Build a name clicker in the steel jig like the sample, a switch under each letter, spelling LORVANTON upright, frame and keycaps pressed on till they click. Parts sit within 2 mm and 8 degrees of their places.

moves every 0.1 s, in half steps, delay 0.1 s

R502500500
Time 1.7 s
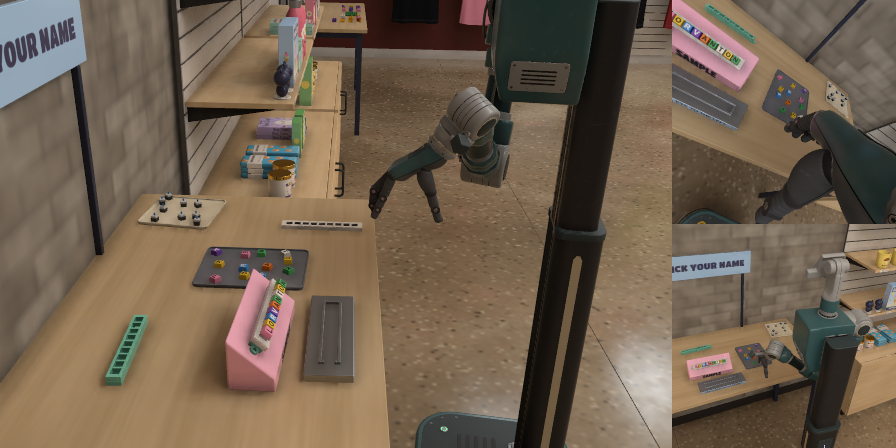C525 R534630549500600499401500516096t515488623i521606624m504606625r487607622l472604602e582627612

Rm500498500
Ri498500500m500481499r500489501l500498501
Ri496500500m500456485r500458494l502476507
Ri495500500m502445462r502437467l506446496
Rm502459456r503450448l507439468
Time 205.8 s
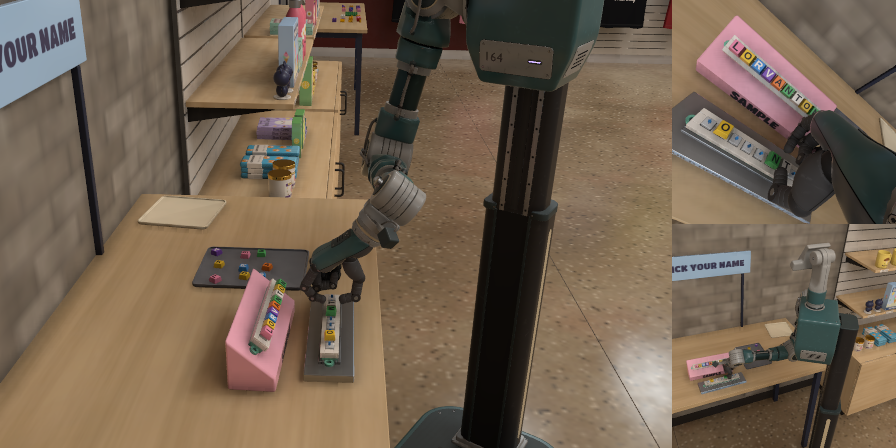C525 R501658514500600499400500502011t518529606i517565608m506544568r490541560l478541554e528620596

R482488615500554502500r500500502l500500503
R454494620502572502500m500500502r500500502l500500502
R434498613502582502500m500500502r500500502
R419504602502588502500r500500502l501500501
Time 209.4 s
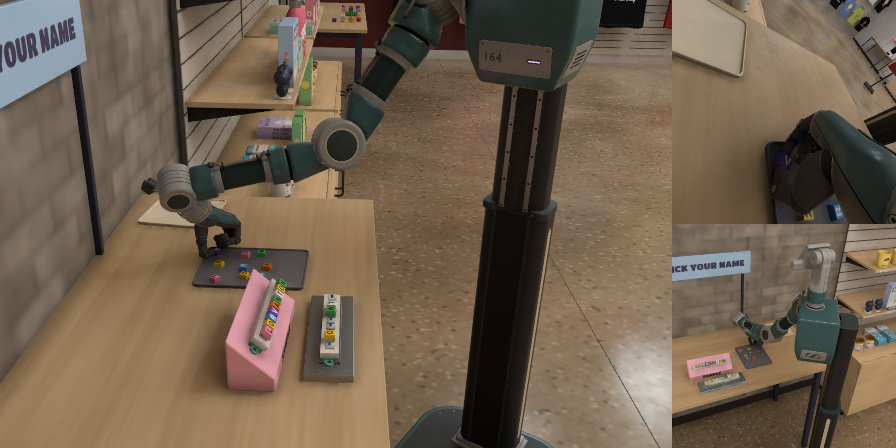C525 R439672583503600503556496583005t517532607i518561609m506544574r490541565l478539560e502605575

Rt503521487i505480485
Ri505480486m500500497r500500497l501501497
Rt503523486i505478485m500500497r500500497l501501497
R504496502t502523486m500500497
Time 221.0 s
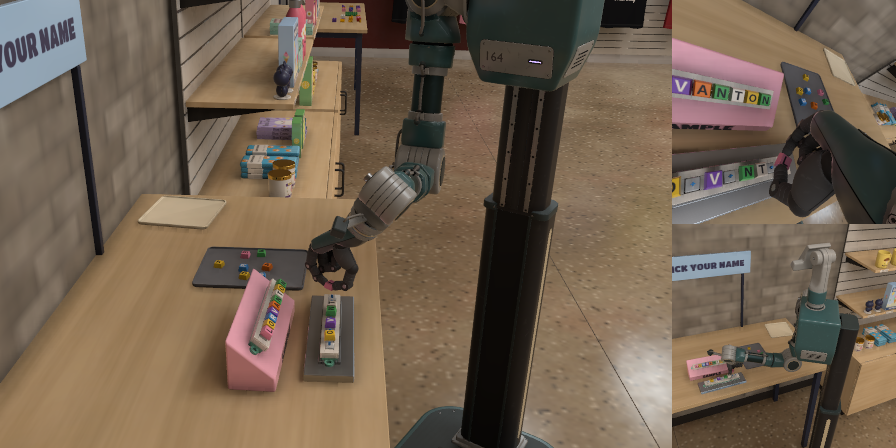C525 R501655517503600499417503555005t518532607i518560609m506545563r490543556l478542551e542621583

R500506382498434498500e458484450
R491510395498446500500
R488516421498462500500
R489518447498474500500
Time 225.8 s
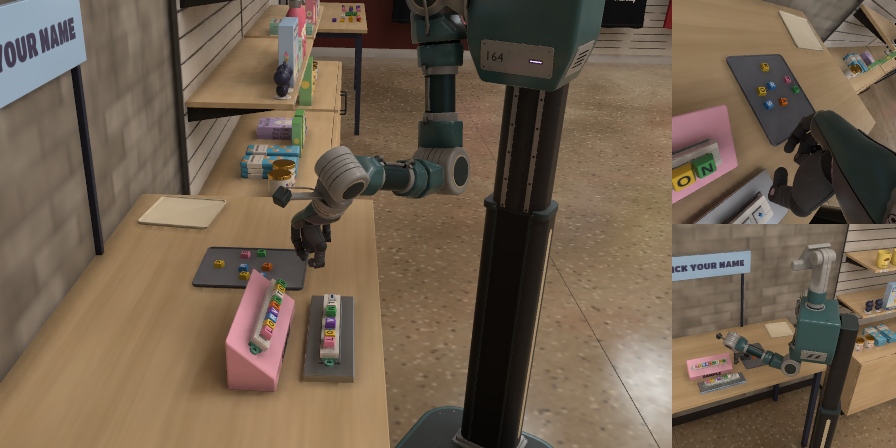C525 R488652539504600492458509590011t517529607i517565608m506544574r490540566l479539559e553620579

R430536617500582500500e467494474
R431540601498576500500e447496483
R438544585498564500500e436500497
R453544560500546502500e443502511
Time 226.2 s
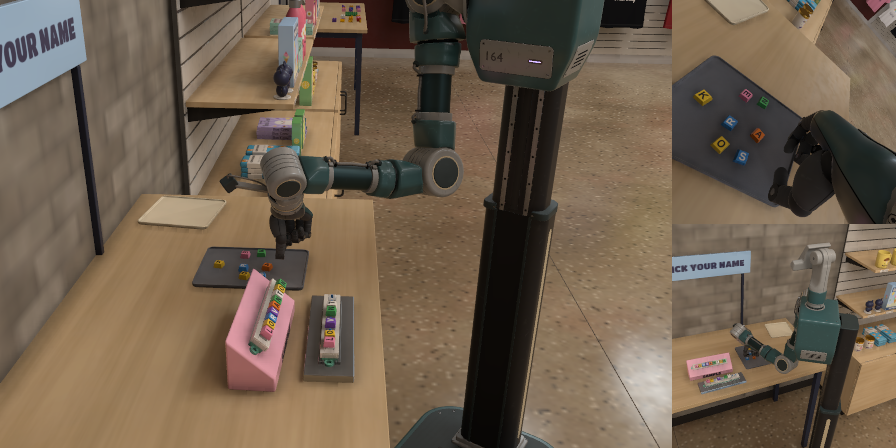C525 R474660560500599490511510599010t517529607i517565608m506544574r490540566l479539559e548619574

R470538537500528502500e457502520
R487524515500514502500e475502515
hold
hold
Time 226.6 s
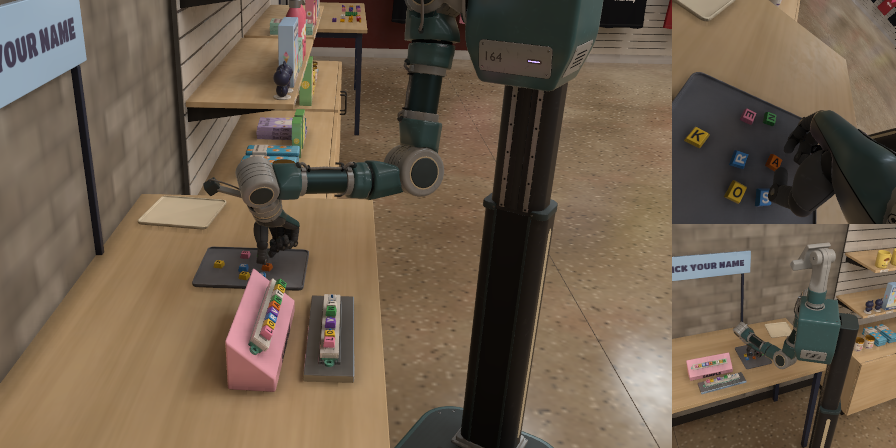C525 R468667567497599490529511595010t517529607i517565608m506544574r490540566l479539559e540619577

hold
hold
R498510502e487500513
R494522504e479502523
R494524504e479502525
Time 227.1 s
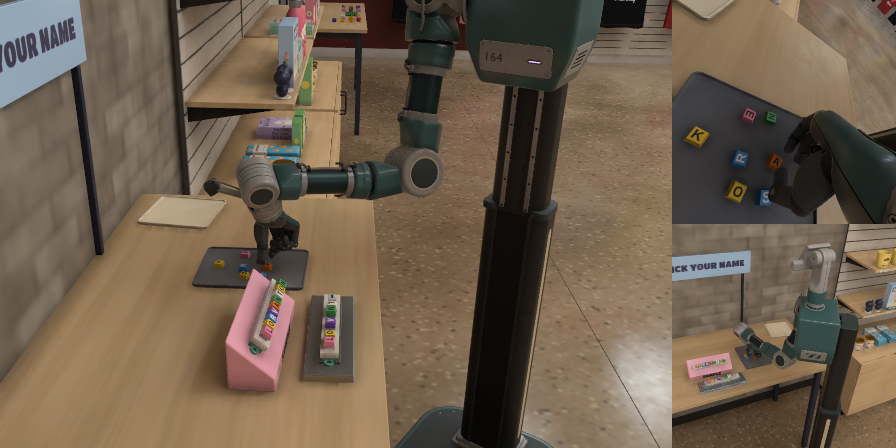C525 R468668566497599490529511595010t517529607i517565608m506544574r490540566l479539559e539619578

R500518502e487502517
R504508500500500500500e494502510
hold
R502498500
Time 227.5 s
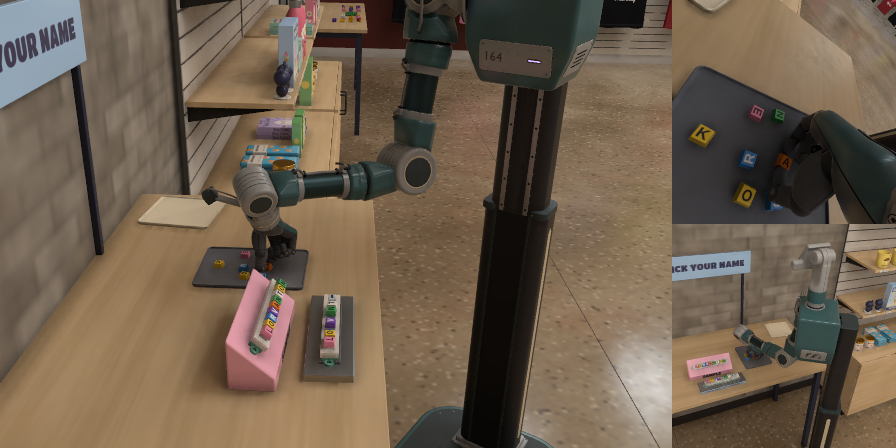C525 R467672567497599490529510595010t517529607i517565608m506544574r490540566l479539559e537620582

hold
hold
Rt500505500i501495500
R502500500500502500500
Ri501495500
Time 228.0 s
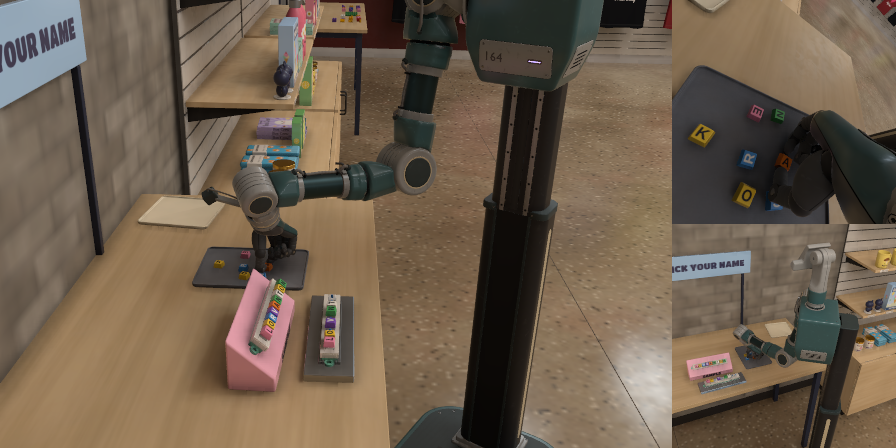C525 R467672567497599490529510595009t517530607i518564608m506544574r490540566l479539559e536620582

Rt500500499i500499500
Ri500497498m500500499
Rt501503497i501495497m500500497r500500498l500501498
Rt501505498i501494497r500500497l501500497
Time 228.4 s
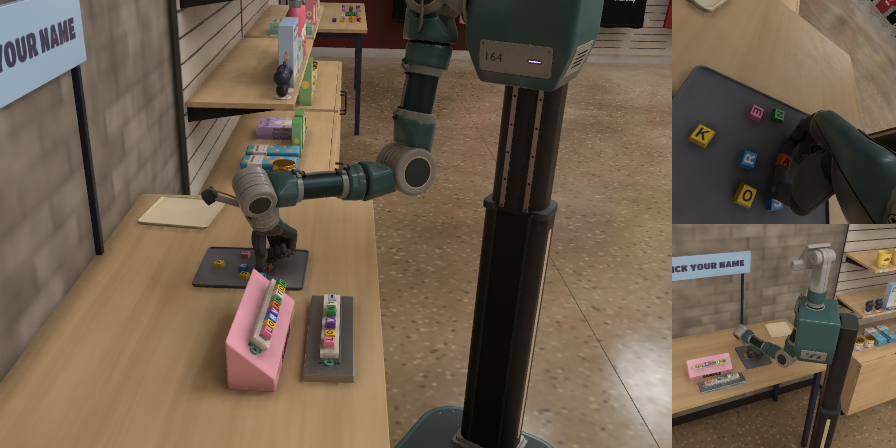C525 R467672567497599490530510595006t517532606i518561608m506544574r490540566l479539559e536620581

Rm500500497l501500497
Rt500506497i501493497m500500497r500500497l501500497
R504496502m500500497r500500497
R502480500m500500497l500500498
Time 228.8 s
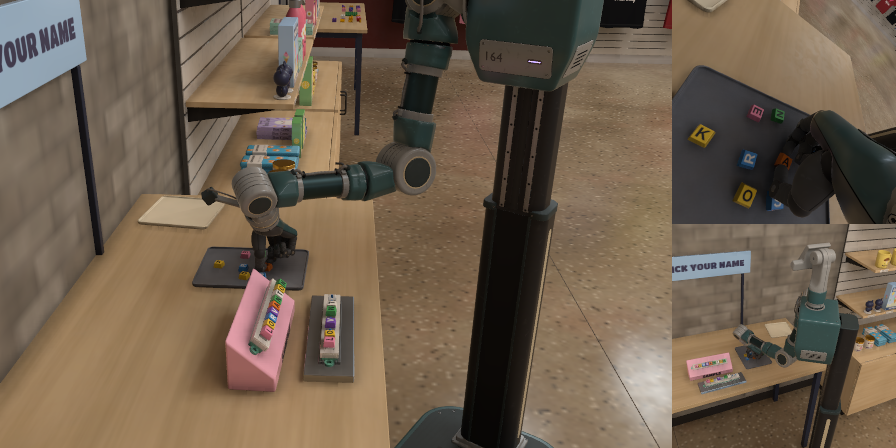C525 R467672567497599490530510595005t518532607i518560608m506544570r491540562l479539556e536620581

R504462498500494500500m500500497r499500497l500500498e513496481
R519452487500480500500e533498476
R539454472500460500500m500500497r500501497l500501498e553502489
R560460457500438502500e559510527
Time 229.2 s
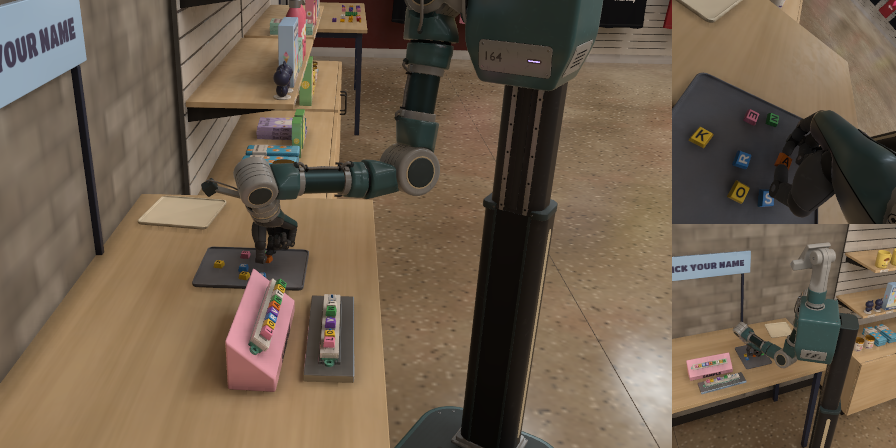C525 R468666566498599490525511596005t518532606i518561608m507544567r490540559l479539553e539619579

R573466444500422502500e551512561
R579474436500414500500m500501498r499501499l500501499e532512582
R578478430500410500500e502508586
R574484428500410500500e488506578
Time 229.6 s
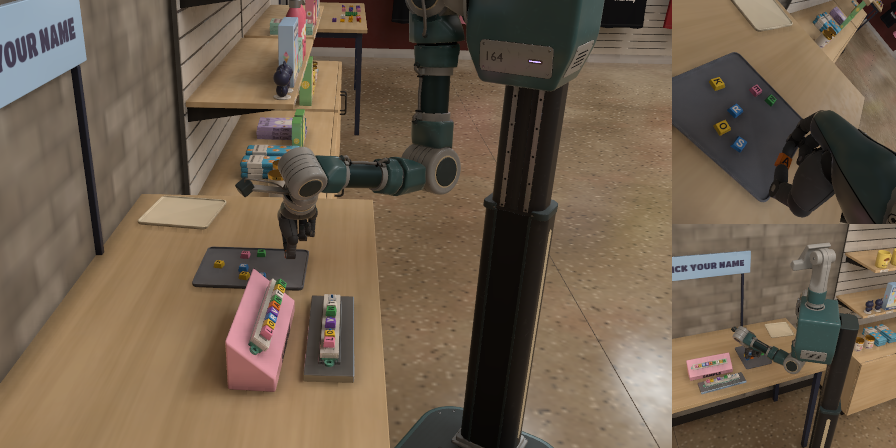C525 R481659556502599490476511597005t518532606i518561608m507544564r490541557l479540552e549622588

R572486423500410500500r500502499l500501500e485502555
R568490415500412498500e486500533
R565492407500412498500e479498517
R553498394500412500500e468498498
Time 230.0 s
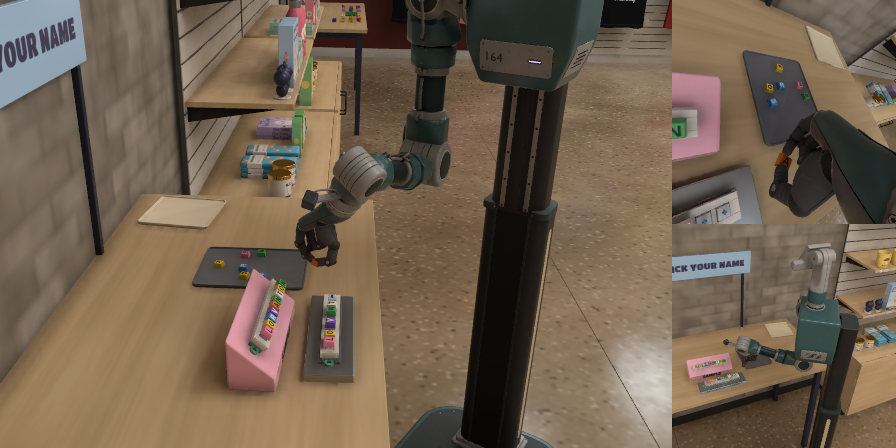C525 R495655540508599493425510565006t518532606i518561608m507545563r490543556l478542551e547622600

R542504386498416500500e459498480
R520512385498430498500
R499516394498448498500
R482518415498470500500
